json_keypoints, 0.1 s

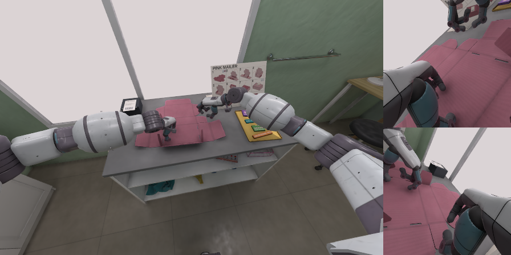R 801 -181 61, 10 19 -98, 62 76 21, 9, tips 24 37 133, 26 78 135, 8 54 92. L 707 45 14, 0 0 -100, -93 36 0, 38, tips 22 -18 143, 22 -99 145, 8 -54 93. Base. Head -8 49. Camera 200 -11 636, 66 -9 -75, -14 -99 0
{"right": {"points": [789.1, -203.5, 178.1, 791.6, -191.9, 57.8, 809.7, -169.9, 63.8], "thumb": [24.3, 36.7, 132.7], "index": [26.3, 78.1, 134.7], "middle": [8.5, 54.2, 92.0]}, "left": {"points": [706.6, 45.9, 134.2, 679.7, 55.7, 14.1, 734.1, 35.0, 14.3], "thumb": [21.7, -17.9, 143.4], "index": [22.1, -98.9, 145.4], "middle": [8.4, -54.1, 92.7]}, "base": [0.0, 0.0, 0.000], "head": [-0.138, 0.851]}

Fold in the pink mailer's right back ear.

{"right": {"points": [801.5, -217.4, 156.6, 810.5, -208.3, 36.3, 826.8, -182.8, 43.5], "thumb": [24.4, 35.8, 133.8], "index": [26.4, 80.5, 135.4], "middle": [8.4, 54.3, 92.1]}, "left": {"points": [705.6, 47.0, 112.4, 678.4, 56.7, -7.3, 730.4, 37.0, -7.8], "thumb": [24.7, -18.9, 144.4], "index": [22.1, -94.9, 145.4], "middle": [8.7, -54.0, 92.6]}, "base": [0.0, 0.1, 0.001]}
